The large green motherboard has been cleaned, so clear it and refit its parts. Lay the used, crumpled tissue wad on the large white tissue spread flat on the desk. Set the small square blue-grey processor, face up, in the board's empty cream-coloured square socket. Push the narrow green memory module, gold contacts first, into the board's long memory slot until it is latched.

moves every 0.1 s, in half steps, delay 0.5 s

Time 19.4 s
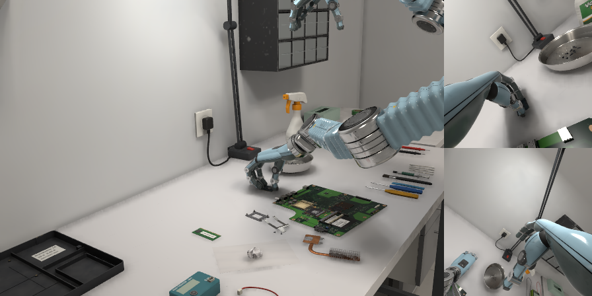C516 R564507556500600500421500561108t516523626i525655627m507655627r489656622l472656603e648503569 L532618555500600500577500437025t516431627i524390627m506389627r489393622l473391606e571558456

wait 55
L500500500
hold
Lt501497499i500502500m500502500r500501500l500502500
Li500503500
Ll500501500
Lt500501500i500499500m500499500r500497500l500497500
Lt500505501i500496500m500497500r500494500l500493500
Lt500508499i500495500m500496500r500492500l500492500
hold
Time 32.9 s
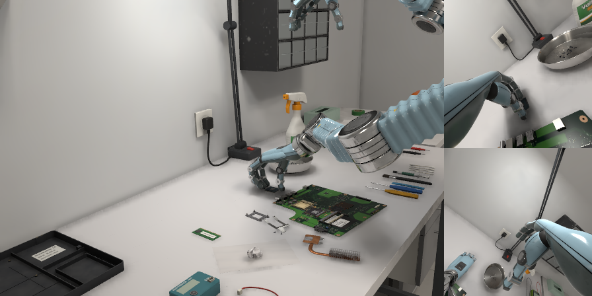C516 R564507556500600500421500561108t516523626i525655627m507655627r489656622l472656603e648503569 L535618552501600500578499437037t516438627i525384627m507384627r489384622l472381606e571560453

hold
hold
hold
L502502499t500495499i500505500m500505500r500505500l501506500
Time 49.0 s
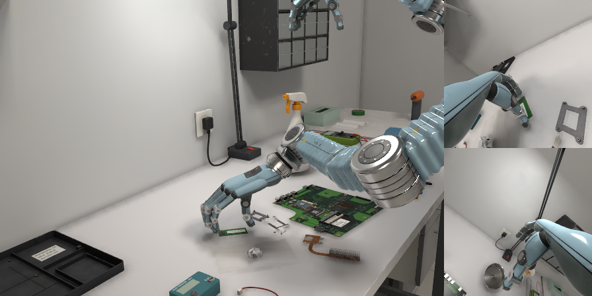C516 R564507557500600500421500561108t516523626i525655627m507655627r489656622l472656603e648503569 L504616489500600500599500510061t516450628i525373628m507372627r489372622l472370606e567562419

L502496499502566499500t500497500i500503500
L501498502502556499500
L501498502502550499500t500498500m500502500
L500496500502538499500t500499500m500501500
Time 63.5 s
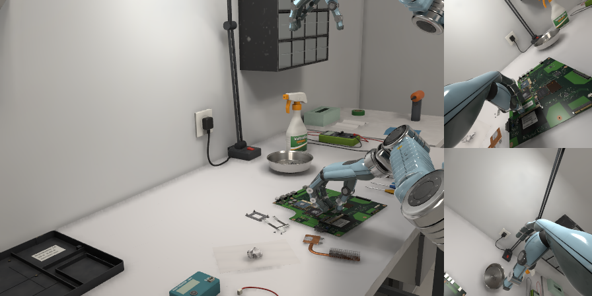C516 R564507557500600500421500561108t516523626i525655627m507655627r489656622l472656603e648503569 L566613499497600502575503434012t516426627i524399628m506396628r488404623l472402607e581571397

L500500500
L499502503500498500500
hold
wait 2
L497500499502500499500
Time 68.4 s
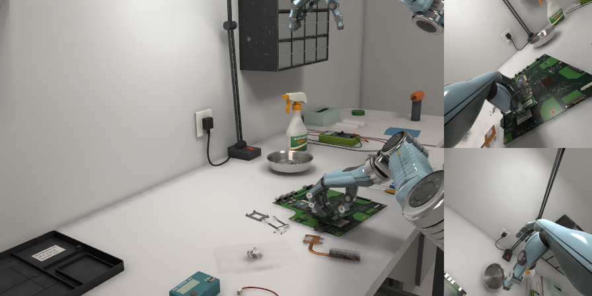C516 R564508557500600500421500561108t516523626i525655627m507655627r489656622l472656603e648503569 L566616499500600501574500432013t516426626i524397627m506396627r488396623l472392606e581571397

L500502500500514500500
L500502500500516500500
L502500499500512500500
L502500499500508500500i499500501
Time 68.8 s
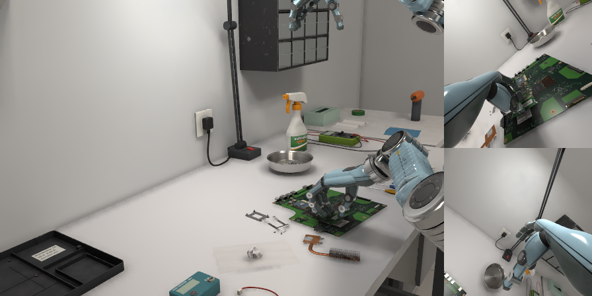C516 R564507556500600500421500561108t516523626i525655627m507655627r489656622l472656603e648503569 L566616499500600501574500432013t516426626i525396627m506396627r488396623l472392606e581571397

hold
L500502500i499501501
hold
hold
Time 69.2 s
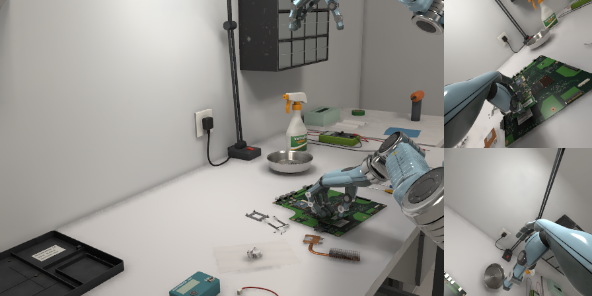C516 R564507556500600500421500561108t516523626i525655627m507655627r489656622l472656603e648503569 L566616499500600500567500426013t516426626i525396627m506396627r488396623l472392606e579567394

L500504500500498500500
L500508500498496501500
L499512498498496501500i501500500
L499514498i501499501
L499518498
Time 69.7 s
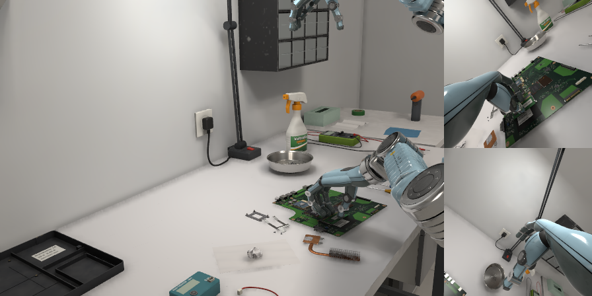C516 R564507557500600500421500561108t516523626i525655627m507655627r489656622l472656603e648503569 L566616499500600501565500424013t516426626i524397628m506396627r488396623l472392606e579567394

L501522497
L501526497i500497502
L501532496t500499500m500499501
L501536496i501496503
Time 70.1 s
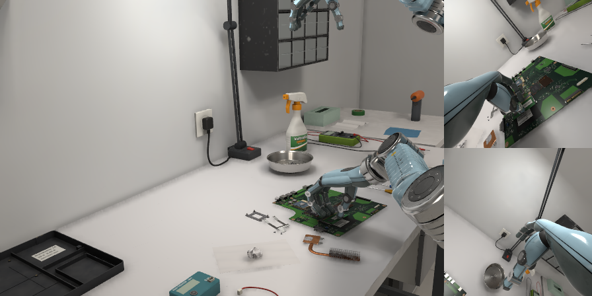C516 R564507556500600500421500561108t516523626i525655627m507655627r489656622l472656603e648503569 L566616499499600501567501425012t516426626i525398626m506397627r488396623l472392606e579568395

L501538496i501495503
Lm500498502
Li501494504
L501522496
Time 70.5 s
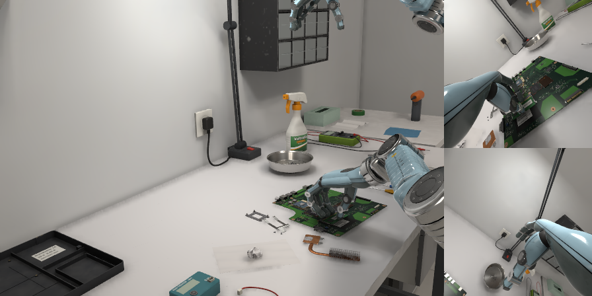C516 R565507556500600500421500561108t516523626i525655627m507655627r489656622l472656603e648503569 L566616499499600502567502425012t516426626i524399626m506397626r488396623l472392606e580568395

L501506496t500498500i501493504
L501496497i501493504m501498502
L501490497t500499500
L500492500t500501500m500500499
Li500501499m499501499
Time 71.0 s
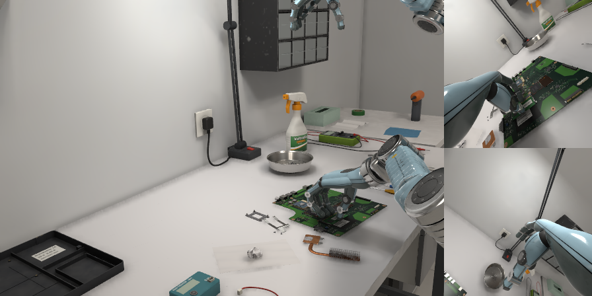C516 R565507556500600500421500561108t516523626i525655627m507655627r489656622l472656603e648503569 L566616499499600502567502425012t516426626i525398626m506397627r488396623l472392606e580568395

L500498500i499504498
Li499504498
hold
hold
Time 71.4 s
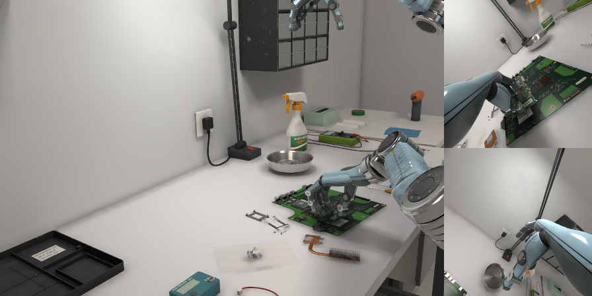C516 R564507557500600500421500561108t516523626i525655627m507655627r489656622l472656603e648503569 L566615499500600500567500425015t516424626i526392630m507395629r488396623l472392606e579568395

L499478498t500506502i500489499m500488499r500488500l500489500
L494456495t501515502i500481499m500481500r501484500l501484500e479472498
L476440484r501484500
L458434473t500510500r500490499l500491500
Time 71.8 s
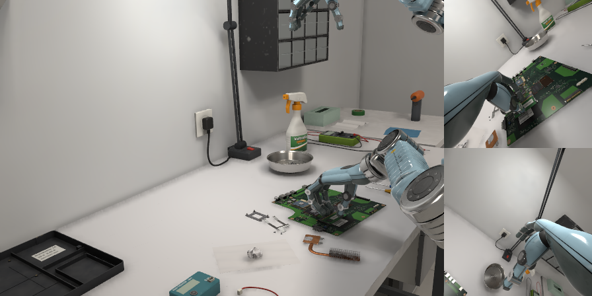C516 R564507556500600500421500561108t516523626i525655627m507655627r489656622l472656603e648503569 L566615499500600500567500426013t516426626i525396628m506396628r488396623l472392606e579567395

L442438461t500504500
L432444456
L431450454t500502498l500499500
L434456456
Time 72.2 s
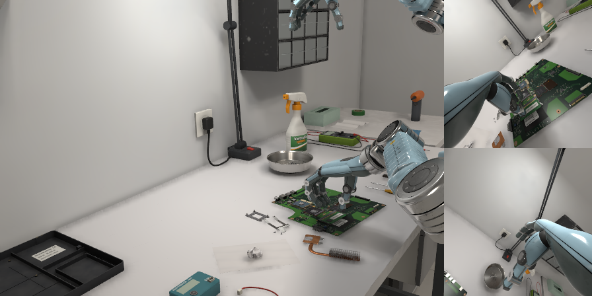C516 R564507557500600500421500561108t516523626i525655627m507655627r489656622l472656603e648503569 L562604496499600500567500426044t517439629i525378627m506378628r489379623l473377606e575561393

L444462463
L456470472t500501500
L474484485
L492496494
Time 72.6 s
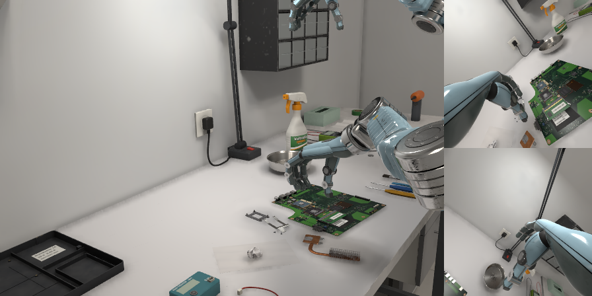C516 R564507556500600500421500561108t516523626i525655627m507655627r489656622l472656603e648503569 L550593488500600500567500425049t517442628i525377627m506377628r488376622l472374606e571543383

hold
hold
hold
hold
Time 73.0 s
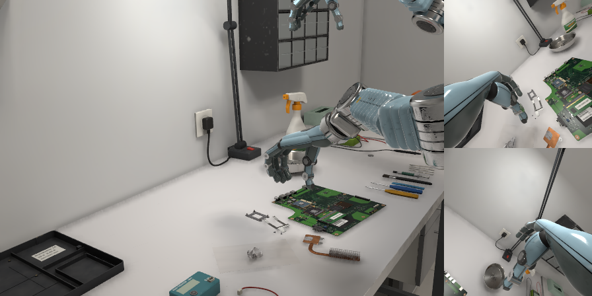C516 R564507556500600500421500561108t516523626i525655627m507655627r489656622l472656603e648503569 L540587482500600500567500425052t516445628i525377627m506377628r488376622l472373606e571532378

hold
hold
hold
hold
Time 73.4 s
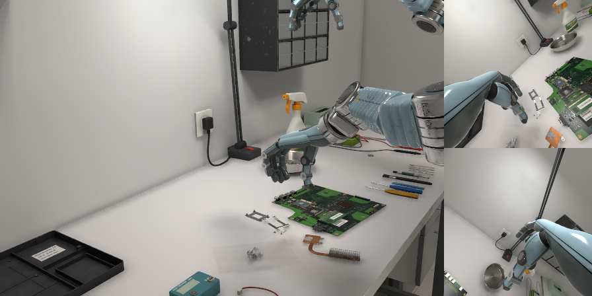C516 R564507557500600500421500561108t516523626i525655627m507655627r489656622l472656603e648503569 L540587481500600500567500425052t516445628i525377627m506377628r488376622l472373606e572532378

hold
hold
hold
hold
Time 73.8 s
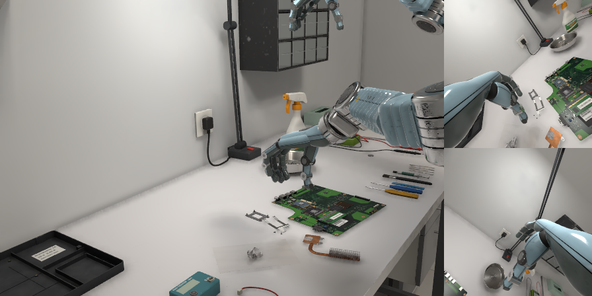C516 R564507557500600500421500561108t516523626i525655627m507655627r489656622l472656603e648503569 L540587481500600500567500426052t516445628i525377627m506377628r488376622l472373606e572532378

done
